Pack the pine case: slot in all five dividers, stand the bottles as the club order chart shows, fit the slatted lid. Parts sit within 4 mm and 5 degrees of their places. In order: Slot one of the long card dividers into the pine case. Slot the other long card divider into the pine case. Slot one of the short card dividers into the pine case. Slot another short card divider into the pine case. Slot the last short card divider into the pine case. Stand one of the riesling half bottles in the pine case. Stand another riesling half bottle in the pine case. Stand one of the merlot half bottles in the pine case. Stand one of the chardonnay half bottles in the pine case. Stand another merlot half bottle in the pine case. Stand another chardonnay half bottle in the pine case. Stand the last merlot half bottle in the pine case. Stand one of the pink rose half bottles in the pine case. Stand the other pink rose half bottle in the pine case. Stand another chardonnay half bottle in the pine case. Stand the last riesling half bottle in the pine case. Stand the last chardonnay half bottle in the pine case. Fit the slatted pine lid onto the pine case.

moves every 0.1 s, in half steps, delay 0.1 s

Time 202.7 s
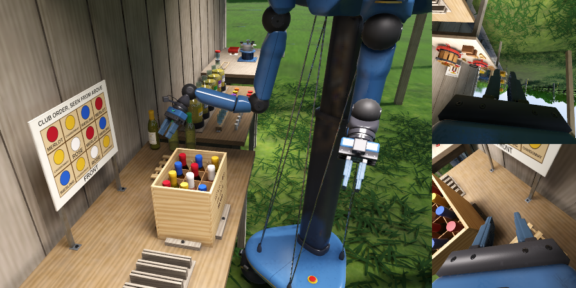C528 R437658576448571453433500574044e547629596 L583621418466562430590501457020e631629519

R462502604501524501500
R462502604501524501500
R464502603500524500500
R464502603500524500500
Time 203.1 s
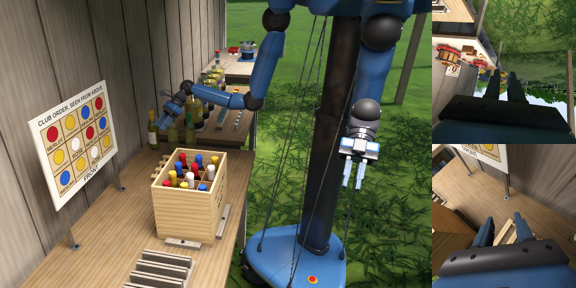C528 R428658600440571463448500585044e541628600 L583621418466562430590501457020e631629519

R464502603501524499500
R465502604501524499500
R465502604501524501500
R465502604501524501500
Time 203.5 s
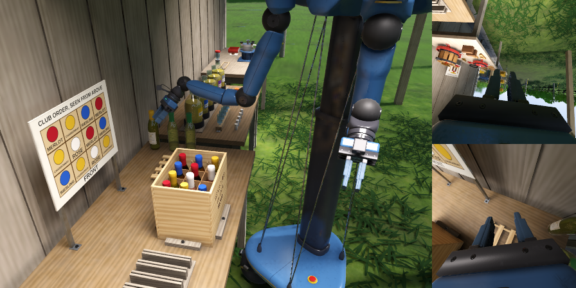C528 R421659620435571473462501593044e533625606 L583621418466562430590501457020e631629519

R466502603500522500500
R466500603500522500500
R465500604503524500500
R465502601503524500500
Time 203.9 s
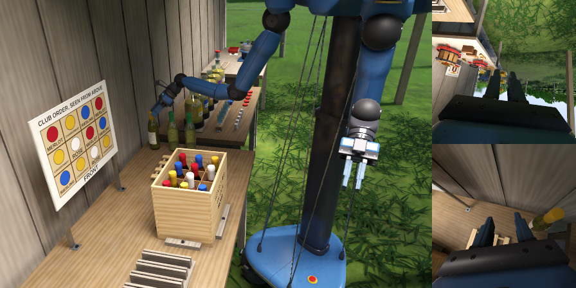C528 R412659646431571486481501598044e524620615 L583621418466562430590501457020e631629519

R468502596500522500500
R474500585500520500500
R477500570500516500500
R483500551503512500500
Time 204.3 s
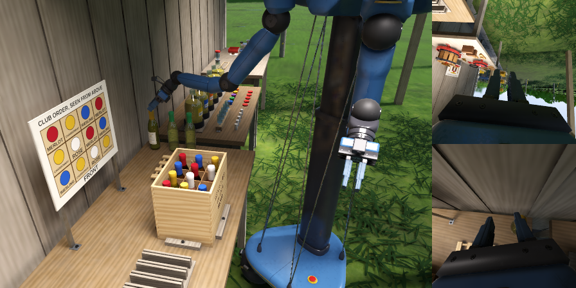C528 R405660667430571497497501600044e515612624 L582621418466562430590501457020e631629519

R490500535503508500500
R494500520500506500500
R497498508
hold
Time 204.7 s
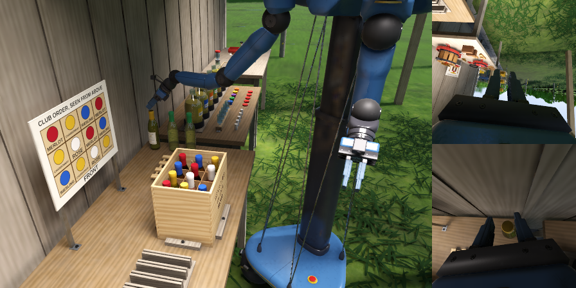C528 R403660674430571501502500600044e510607629 L583621418466562430590501457020e631629519

hold
hold
R497518503
R494536506
R496542504
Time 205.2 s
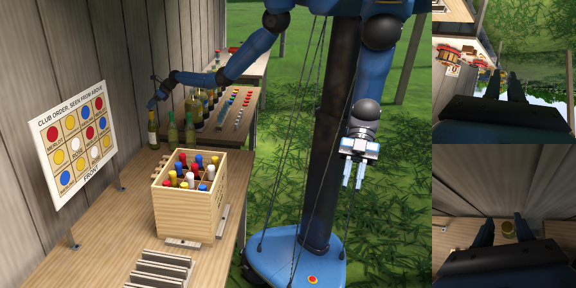C528 R403662674430571502502500600044e509606629 L583621418466562430590501457020e631629519

R497540503
R499534501
R500524500
R501514499
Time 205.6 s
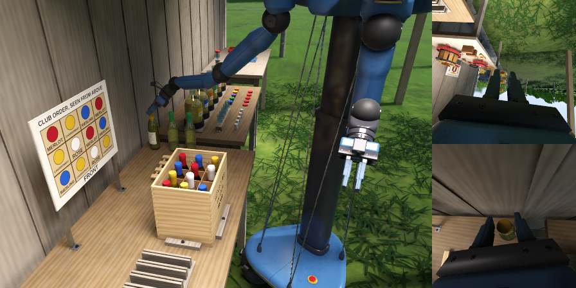C528 R402670675430571501502500600044e506602632 L582621418466562430590501457020e631629519

hold
R500502500
R500502500500500500473
hold
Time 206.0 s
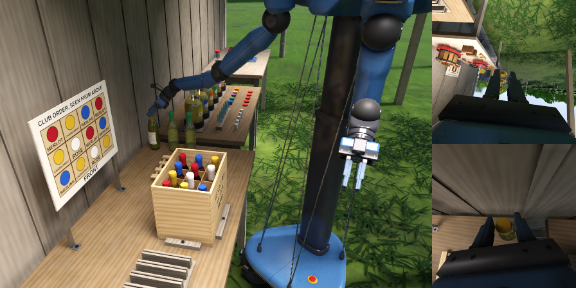C528 R402673675430571502502500600044e505600633 L583621418466562430590501457020e631629519

hold
hold
hold
hold
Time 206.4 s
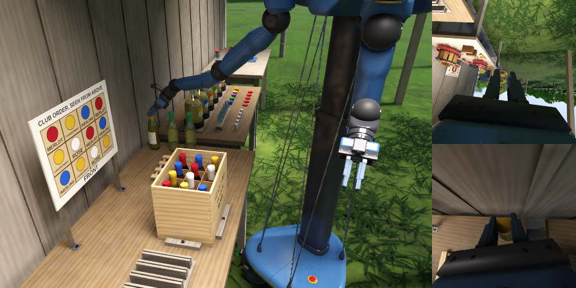C528 R402673675430571502502500600029e504600633 L583621418466562430590501457020e631629519

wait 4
R501498501
hold
hold
hold
R503474497500496500500
R504448493500490500500
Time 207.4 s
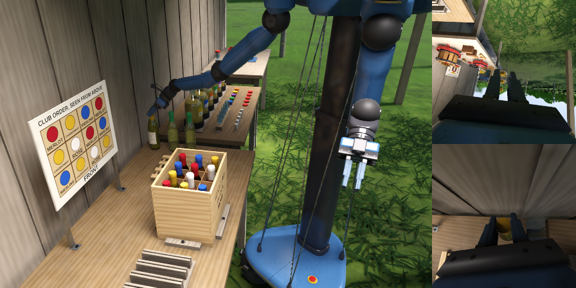C528 R402673675429571501502500600029e505601633 L582621418466562430590501457020e631629519

R507418482501486501500
R519400462501482504500
R526396444501478504500
R529402435501476504500
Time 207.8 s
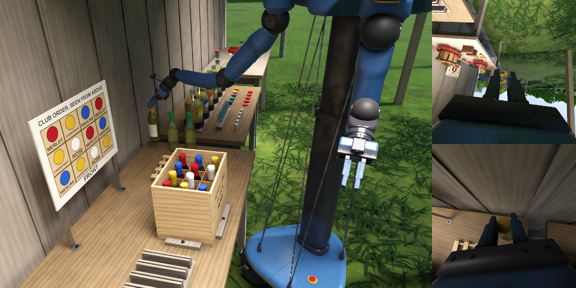C528 R405656669431572493490501600029e511608629 L582621418466562430590500457020e631629519

R529408430500476503500
R530414428500476503500
R530416428501476504500
R532414427500476506500
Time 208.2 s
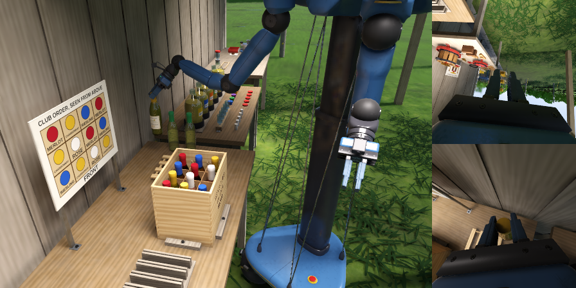C528 R412638653434572481473500596029e516614623 L582621418466562430590500457020e631629519

R533412425499476504500
R533414425500476503500
R535418424500476503500
R536422423500476503500
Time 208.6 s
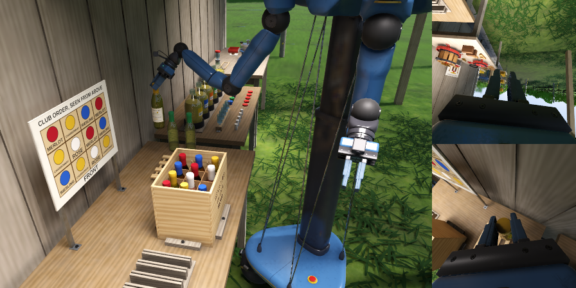C528 R419620637438572469456501590029e518615620 L582621418466562430590500457020e631629519

R539428417500476503500
R542436411500476503500
R545448406500476503500
R546458401500478503500
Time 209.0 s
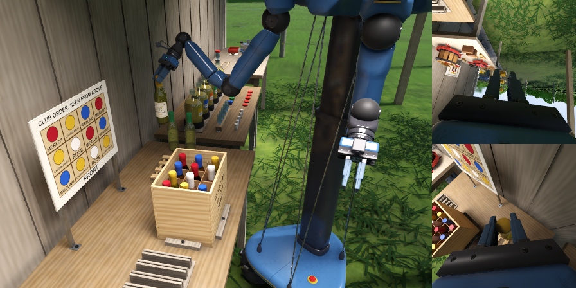C528 R428607619444572459441501581029e517616617 L582621418466562430590500457020e631629519

R548472400500480503500
R549482399500480503500
R551488397499482501500
R550494400499482501500
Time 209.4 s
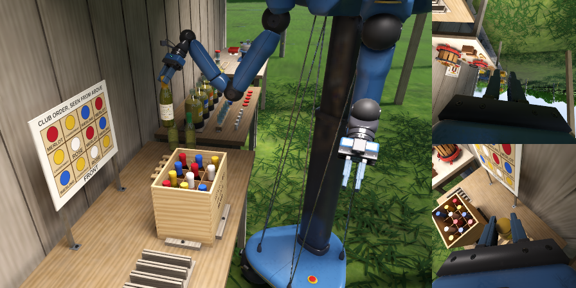C528 R438603597450571451430500571029e519619610 L582621418466562430590500457020e631629519

R550496400499482501500
R549496399499482501500
R550496400500482500500
R550498400501484501500
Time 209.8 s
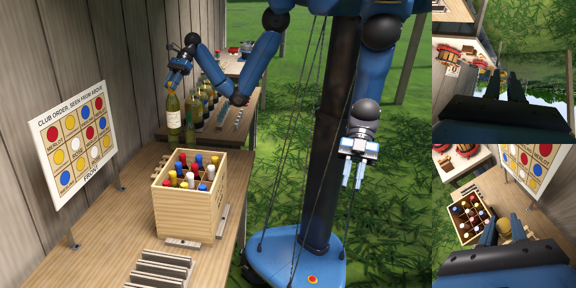C528 R449603575457571444421500561029e525622601 L582621418466562430590500457020e631629519

R550496400500484503500
R550496400499482501500
R552496402499482499500
R550498403500484500500
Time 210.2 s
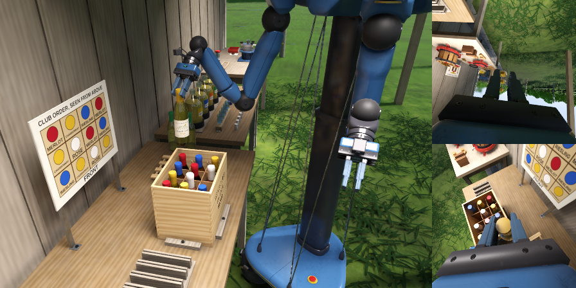C528 R460604552464571440414500551029e530625593 L582621418466562430590500457020e631629519

R549496401499484501500
R550496403500484500500
R550496403500482500500
R549496401499482501500
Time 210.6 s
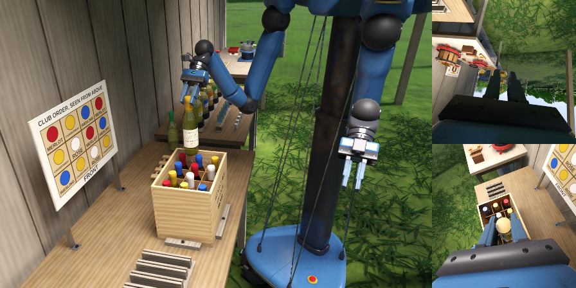C528 R471604531472572436408500540029e534625586 L582621418466562430590500457020e631629519

R549498404497484500500
R548498409499484499500
R540496421500486500500
R535496435500488500500
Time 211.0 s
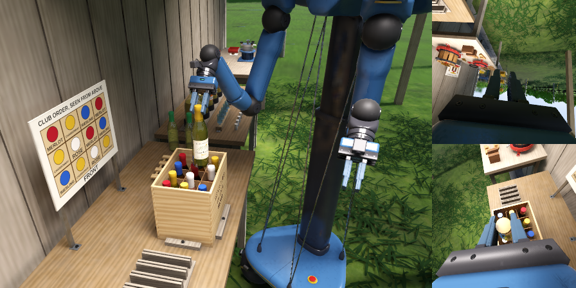C528 R482605509480571432404500528029e535625579 L582621418466562430590500457020e631629519

R526496452500492500500
R517496469500494500500
R510494485
R506494494
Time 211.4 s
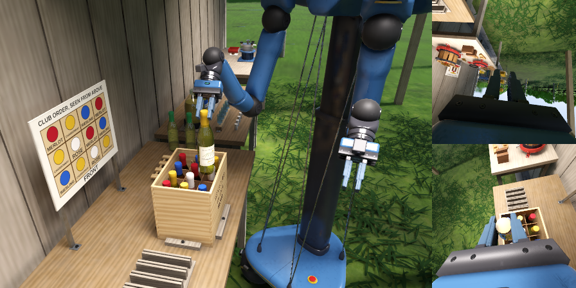C528 R487605499484571432403500522029e536624574 L582621418466562430590501457020e631629519

hold
hold
R500518500
R500542497501500499500
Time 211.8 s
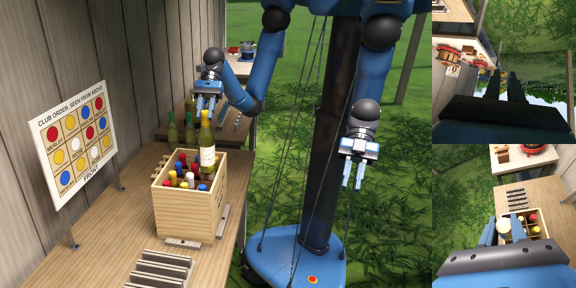C528 R487605499484571432403500522029e535624574 L582621418466562430590501457020e631629519

R503556500
R503556503
R503550503
R503540503
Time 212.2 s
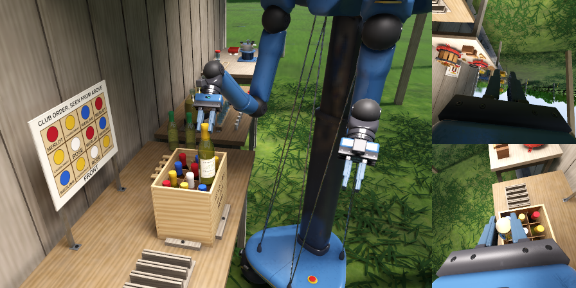C528 R487619498485572432403500522029e542626579 L582621418466562430590501457020e631629519

R503536503
R501540501
R501554501
R503570503
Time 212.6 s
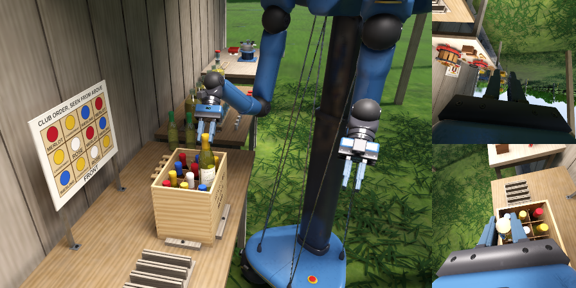C528 R487627498485572432403500522029e546628583 L582621418466562430590501457020e631629519

R503586503
R501596504
R501596504
R503592503
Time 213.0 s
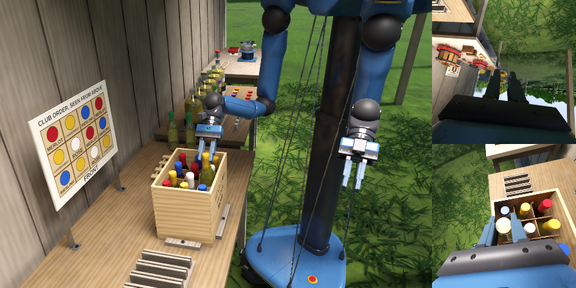C528 R486649498484571432403500522029e553629589 L582621418466562430590501457020e631629519

R503580503
R503564503
R503544503
R503530503
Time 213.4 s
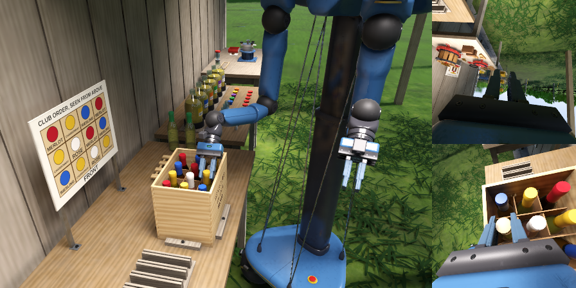C528 R487667498485572432403500522029e556630591 L582621418466562430590501457020e631629519

R501514501
R501504501500500500510
R501500501500500500506
hold
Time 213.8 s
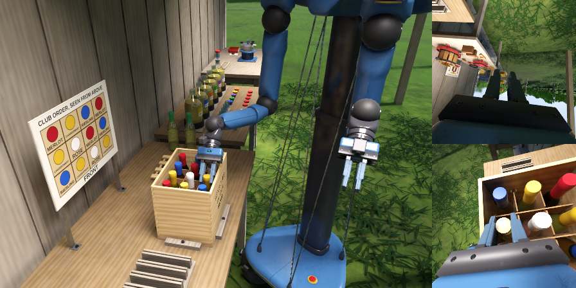C528 R487670498485572432403500522029e556630591 L582621418466562430590501457020e631629519

hold
hold
hold
hold
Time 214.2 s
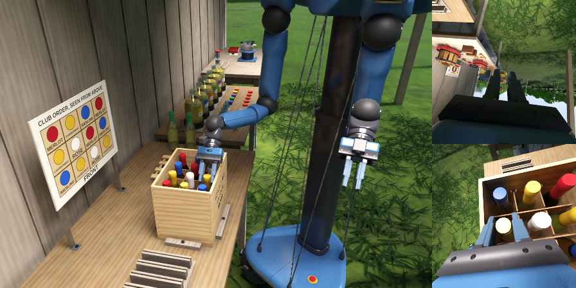C528 R487670498485572432403500522035e556630591 L583621418466562430590501457020e631629519

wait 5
R499500499
hold
hold
hold
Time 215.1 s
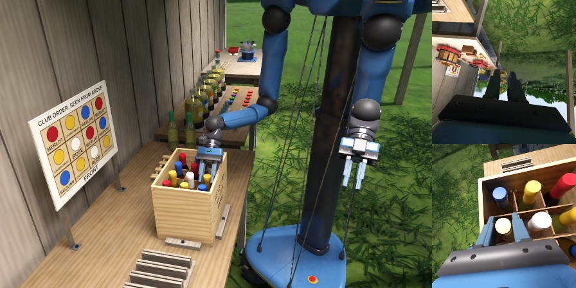C528 R487670498485572432403500522035e555630591 L583621418466562430590501457020e631629519

R500474500
R500450500
R500442500
R499444504500502500511
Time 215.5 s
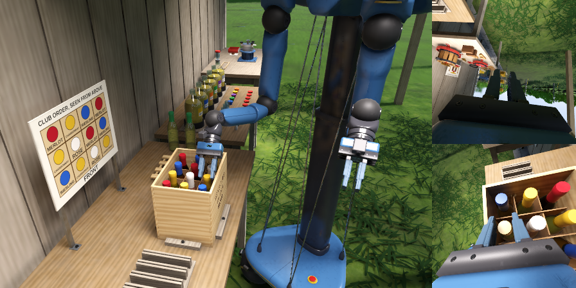C528 R487663498485572432403500522035e555630591 L583621418466562430590501457020e631629519

R493450524501506501500
R485460545503514500500
R477472573504522499500
R471480596504528499500
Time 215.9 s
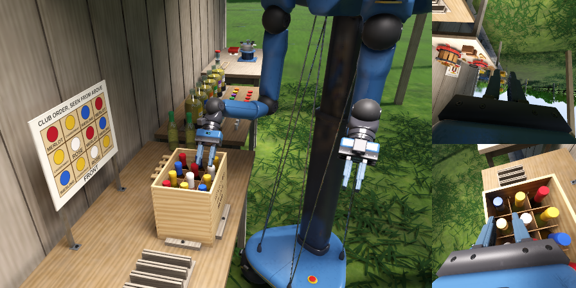C528 R485654503481573434404500528036e556630592 L583621418466562430590501457020e631629519

R469488603506532497500
R468494604506534497500
R466502606506534497500
R468510607506534497500
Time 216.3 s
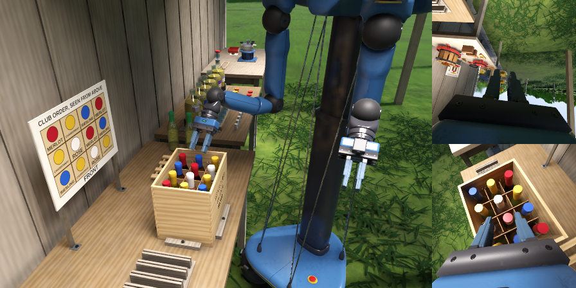C528 R477651529466576444415500552046e564630597 L583621418466562430590501457020e631629519

R468518607506534497500
R468526604504532496500
R469532603504532496500
R469538603506532497500
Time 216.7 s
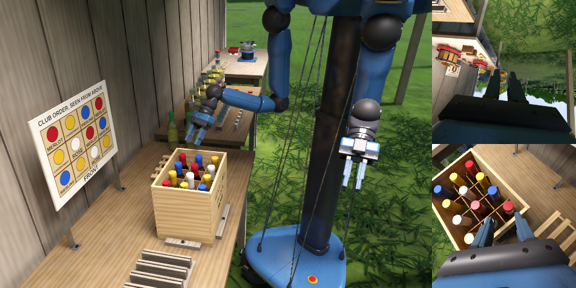C528 R470655552456578456430501572046e570629598 L583621418466562430590501457020e631629519

R471544602504532496500
R472544600504532496500
R472546600504532496500
R472546600504532496500
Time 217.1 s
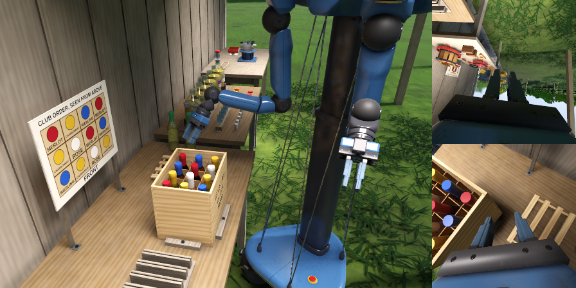C528 R464665574450581470449501586046e572629596 L583621418466562430590501457020e631629519

R472546600504530496500
R472546600503530494500
R474546599503532494500
R474546599503532494500
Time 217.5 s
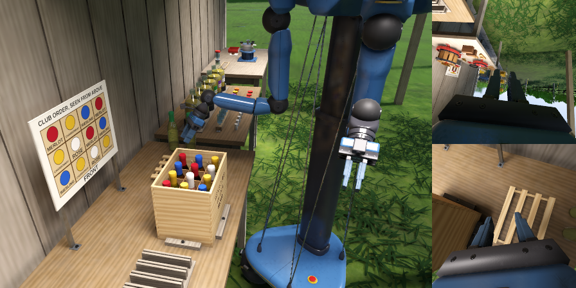C528 R458674596448584483471501596046e568629594 L583621418466562430590501457020e631629519

R475546600503530494500
R474544602501530496500
R474544599501532496500
R476542593503530494500
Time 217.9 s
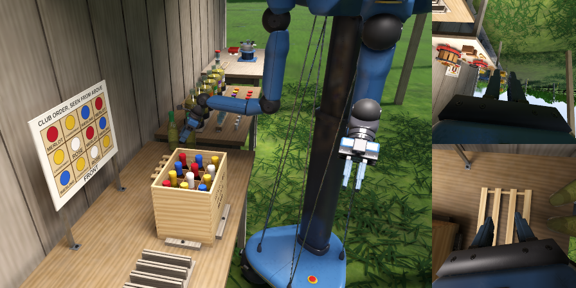C528 R452684618449586496494501600046e560630595 L583621418466562430590501457020e631629519

R479536582501526496500
R482530568500522497500
R488522551500516497500
R491514534501510499500
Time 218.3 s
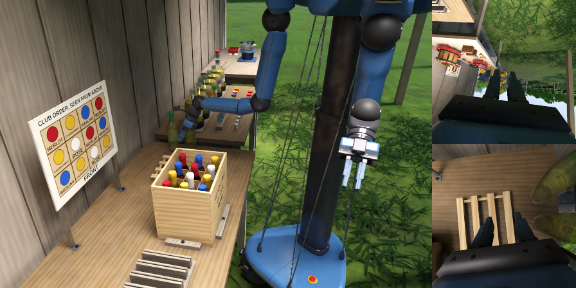C528 R448692635451587505512501599046e550629600 L582621418466562430590501457020e631629519

R496508518501506499500
R497504508
R500502503
hold
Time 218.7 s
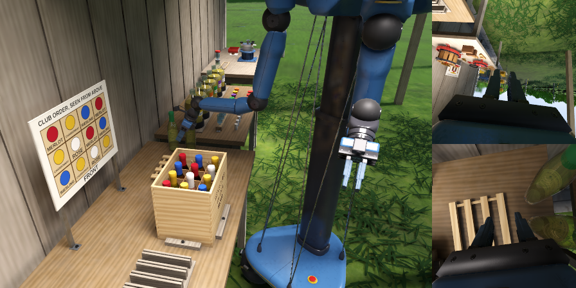C528 R447694639453588507516500599046e546629602 L583621418466562430590501457020e631629519

hold
B502504499
B507515499
B513529499
B517538500
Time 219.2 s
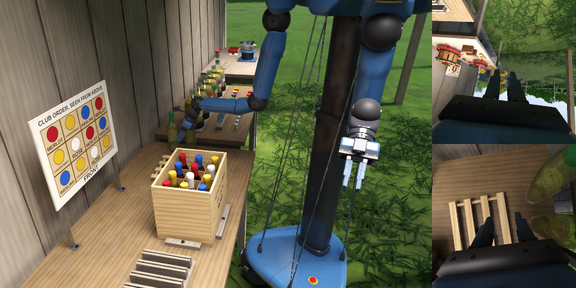C528 R447694637453588507516501599046e547629599 L583620417466562429590500456020e632629516

B517539500
B514531500
B507516500
hold
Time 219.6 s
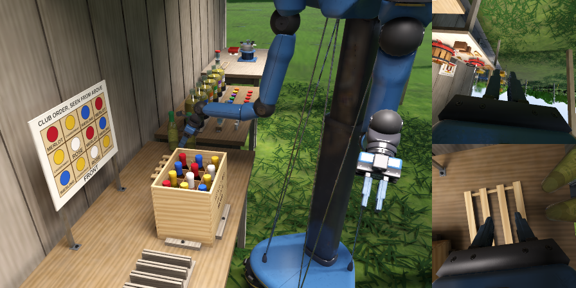C528 R452693618452588508516499599046e552629582 L588622396465563430590501456020e636629499

hold
hold
hold
hold
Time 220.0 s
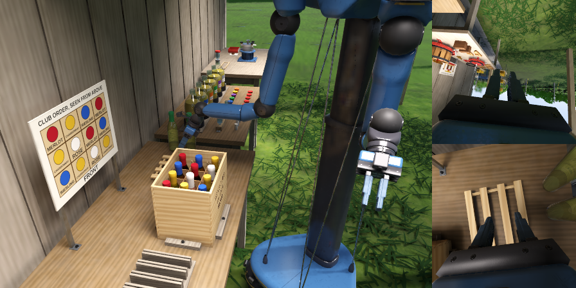C528 R452695620453588507516501599046e552629582 L587620400466562429590500456020e636629499

hold
hold
hold
hold
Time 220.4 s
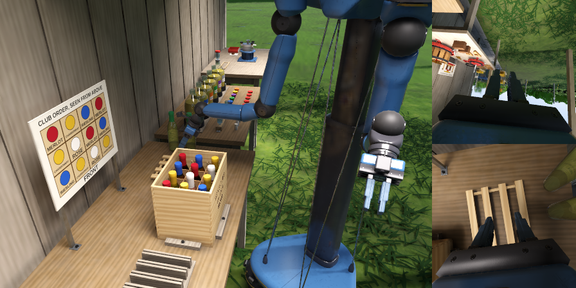C528 R452693618452588508516500599046e552629581 L588622396466563430590501456020e636629498

R499526507 B500500500
R500548500
R500562494
R499572496
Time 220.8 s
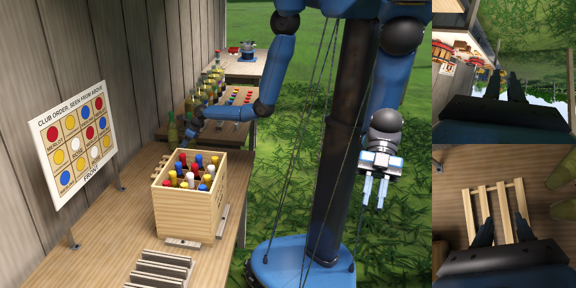C528 R452700619453588507516500599046e551628582 L587621398466562430590500456020e636629498

R500572500
R500564503
R500558503
R501550501
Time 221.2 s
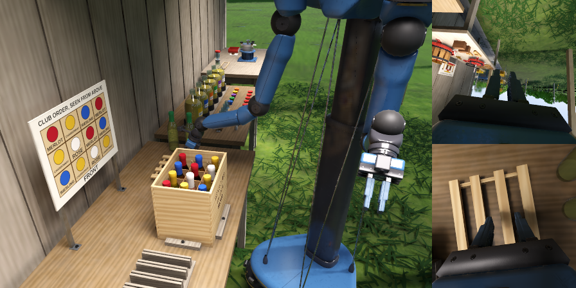C528 R452715618452588508516500599046e544627584 L588621397466562430590501456020e636629498

R501538499
R501528499
R501516499
R500508500
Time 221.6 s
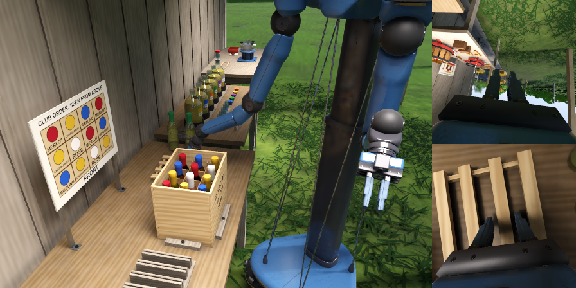C528 R452724619452588508516500599046e538625587 L588621397466562430590501456020e636629498

hold
hold
R500498500500500500470
hold
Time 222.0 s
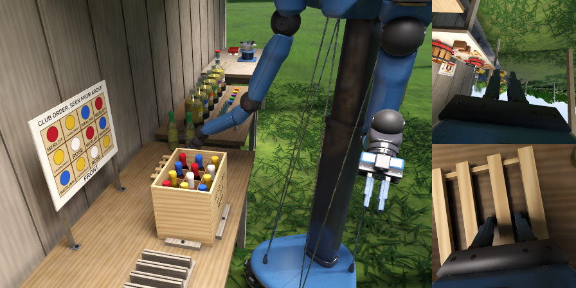C528 R452725618452588508516500599046e537624588 L588621397466562430590501456020e636629498

hold
hold
hold
hold
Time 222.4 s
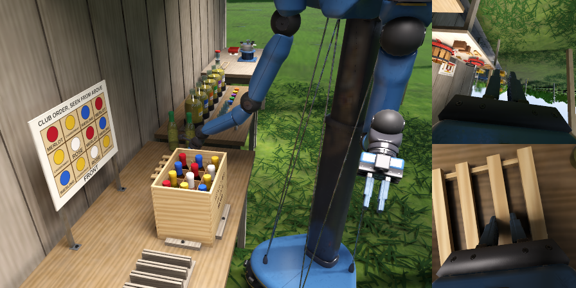C528 R452725618452588508516500599027e537624588 L588621397466562430590501456020e636629498

hold
hold
R500478500
R500450500
R500422500
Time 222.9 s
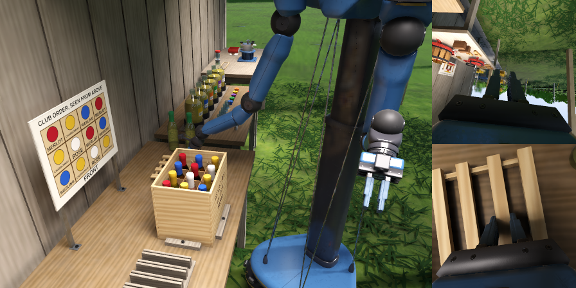C528 R452724618453588508516500599027e539625587 L587621397466562430590501456020e636629498

R501402499
R501392496500498500500
R499392493500496500500
R499394487499494501500
